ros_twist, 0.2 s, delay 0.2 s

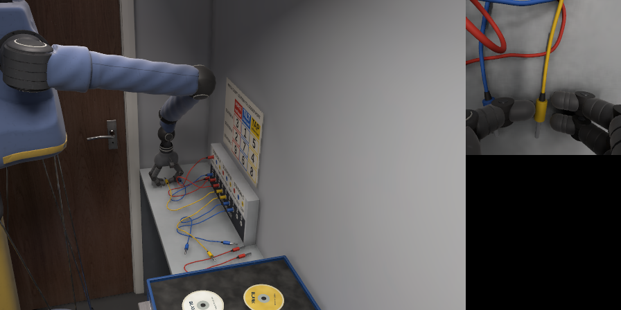R 640 155 1, 1 5 -100, -99 10 -1, 18, tips 0 -21 158, 15 18 159, -15 19 160. Base. Camera -64 -1661 1144, 45 77 -45, 88 -48 6

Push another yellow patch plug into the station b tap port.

twist: {linear: {x: 0.002, y: 0.001, z: 0.017}, angular: {x: 0.00, y: 0.00, z: 0.00}}
gripper: {position: 0.005}
thumb: {thumb_x: 0.000, thumb_y: 0.011, thumb_z: 0.001}
index: {index_x: 0.000, index_y: -0.019, index_z: -0.001}
middle: {middle_x: 0.000, middle_y: -0.022, middle_z: 0.000}
cmd_vel: {linear: {x: 0.000, y: 0.000}, angular: {z: 0.00}}
